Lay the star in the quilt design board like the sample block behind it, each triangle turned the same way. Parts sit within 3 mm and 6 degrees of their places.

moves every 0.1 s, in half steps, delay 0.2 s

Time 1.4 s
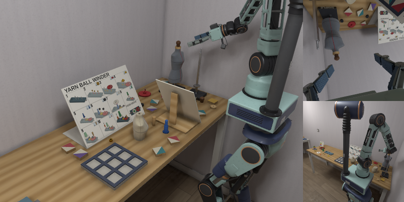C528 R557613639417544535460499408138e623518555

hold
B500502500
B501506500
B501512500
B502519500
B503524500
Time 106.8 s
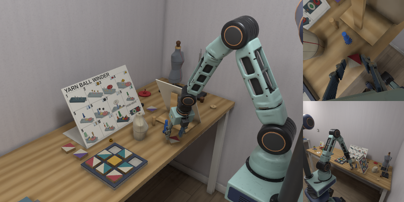C528 R530697527488593534594500533059e566556468

R500512500500500500479
hold
hold
hold
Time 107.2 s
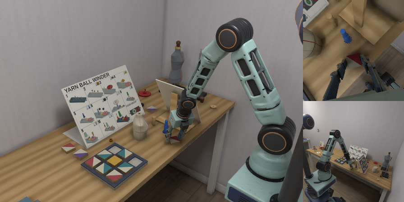C528 R530700527488593534594500534047e563558469

R500488500
R500474500500502500500
R502454500500506500500
R500436500500512500500
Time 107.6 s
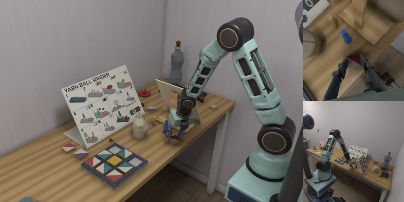C528 R530696527488593534595500532047e566556468

R500420500500518500500
R500410502500522500500
R500416500500520498500
R500430500500518498500
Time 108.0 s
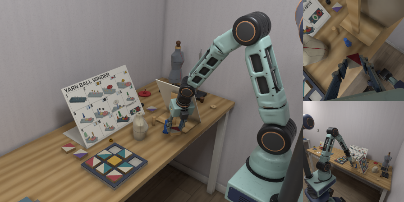C528 R530680527492593535598501521047e577549462

R500448500500514500500
R500460500500508500500
R500476502500504500500
R500486502
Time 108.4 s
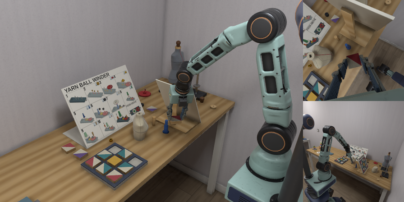C528 R530667527496593536599500511047e583547457

hold
R500498500
hold
hold
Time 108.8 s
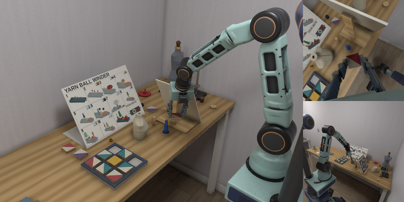C528 R530666527496593536600500510047e584546456

hold
B501502500
B501504500
B501506500
B502509500
B503511500
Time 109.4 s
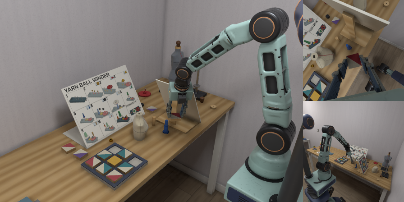C528 R529666526496593536600500510047e583546455

B503513500
B503515500
B503517500
B504519500
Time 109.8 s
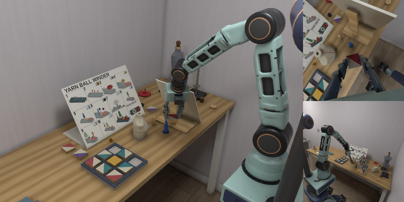C528 R523666523496593536600500510047e578546452

B505520500
B505522500
B505524500
B506526500
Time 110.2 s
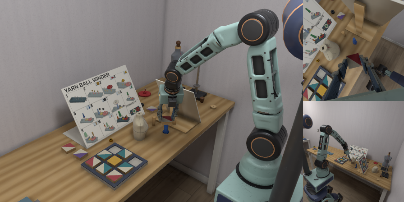C528 R516666517496593536600500510047e571546447

B506528500
B506529500
B506531500
B507533500
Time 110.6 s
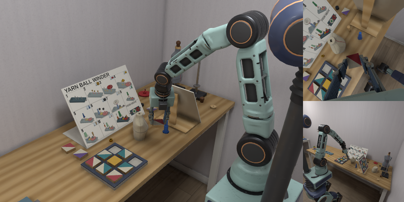C528 R507666511496593536600500510047e561546439

B508533500
B508534499
B508536499
B508537500
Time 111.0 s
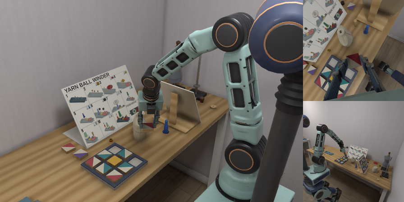C528 R494666502496593536600500510047e548546431

B508538500
B508538500
B508538500
B508538500
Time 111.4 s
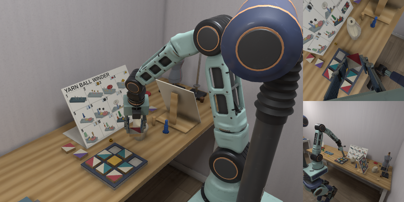C528 R480666492496593536600500510047e534546421

B508539500
B509540500
B509540500
B509540500
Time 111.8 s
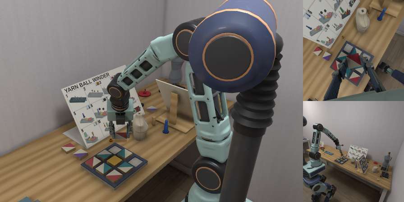C528 R466666482496593536600500510047e520546411

B508539500
B508539500
B509540500
B509540500
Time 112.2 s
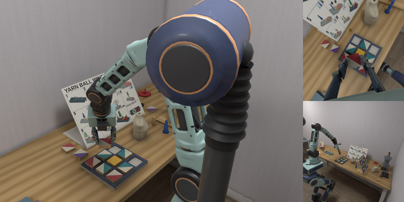C528 R452666471496593536600500510047e506546400

B508539500
B508538500
B508536500
B508536499
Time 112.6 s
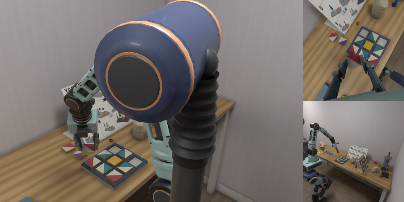C528 R437666461496593536600500510047e491546390

B507535499
B507534500
B507532500
B507531500
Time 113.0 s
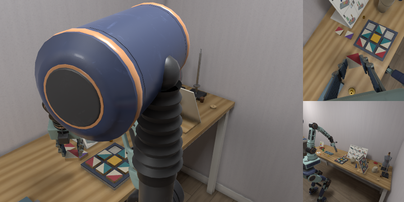C528 R423666451496593536600500510047e478546381

B507530500
B506528500
B506527500
B505525500
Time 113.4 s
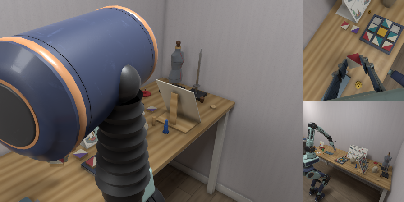C528 R412666444496593536600500510047e467546373

B505522500
B505521500
B504519500
B503517500
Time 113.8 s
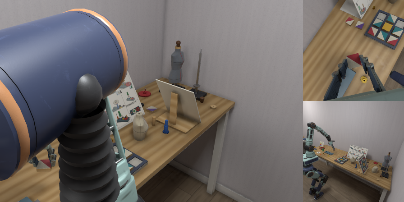C528 R405666438496593536600500510047e459546367

B503515500
B503514500
B503511500
B502509500
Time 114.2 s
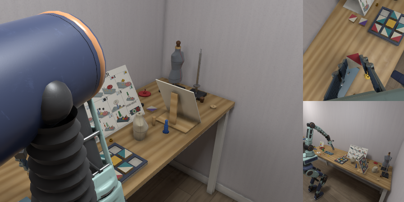C528 R398666434496593536600500510047e453546363

B501507500
B501504500
B501502500
hold
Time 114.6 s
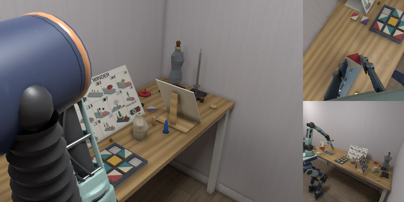C528 R396666432496593536600500510047e450546361

hold
hold
R509502505
R522504513500502500500
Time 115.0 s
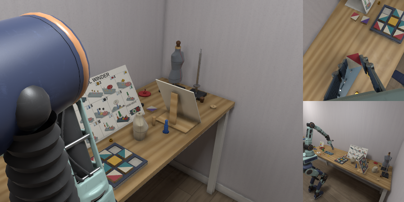C528 R396666432496593536600500510047e450546361

R541508526500508500500
R557510538500514500500
R574514549500518500500
R585516554500522500500
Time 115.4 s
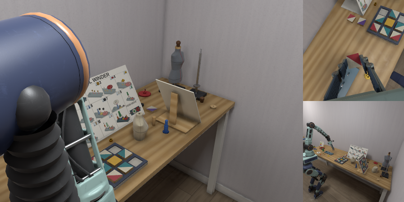C528 R405667437498593536600500504047e451546362

R587518554500524500500
R589518557502524498500
R589516557502524498500
R587514556500522500500
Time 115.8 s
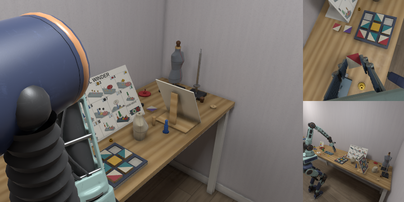C528 R426672451505593535599500484047e452547367

R589516557500522500500
R589518557502524498500
R587518556502524498500
R587516556500522500500
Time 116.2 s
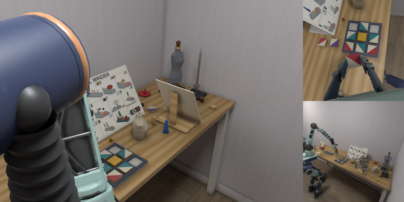C528 R446675463512593534594500467047e452550375

R587516554500522500500
R587518554502522500500
R587520556502522498500
R581520554502522498500
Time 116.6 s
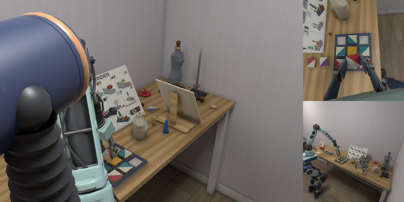C528 R466679475517593531588501452047e454554387

R574526547502520500500
R560530536502518500500
R541532526500514500500
R522530515500508498500
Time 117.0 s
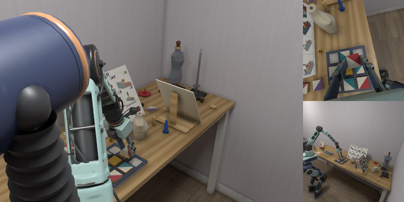C528 R481685484521593529579501439047e457561398

R511524508
R504514503
R500506500
hold
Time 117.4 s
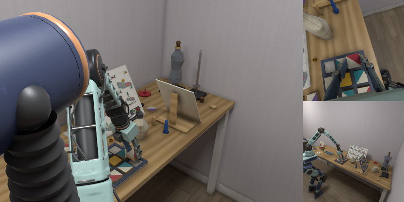C528 R483690485523593528578500437047e456564403

hold
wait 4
R503506494500502502500
R505514491
R507516491498502500500
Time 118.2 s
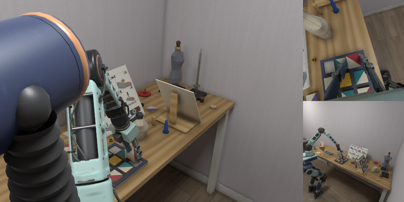C528 R483690485523593528578500437047e457564403

R507516491498502500500
R505514497
R502512498
R500510500
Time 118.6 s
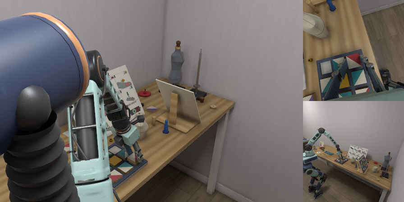C528 R485694483522594527577500436047e457566404

R500510500
hold
R500504500
hold
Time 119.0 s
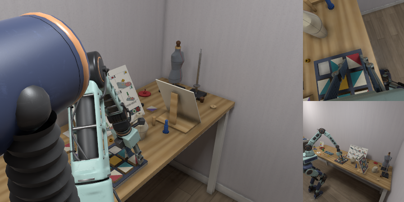C528 R485696483522594527577500436047e456567405

hold
R500502500500502500510
R500502500500502500504
hold
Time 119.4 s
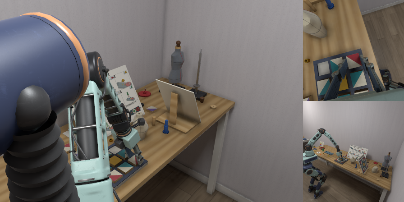C528 R485696483523593527577500436047e456567405

hold
hold
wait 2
R500488500
R498476500
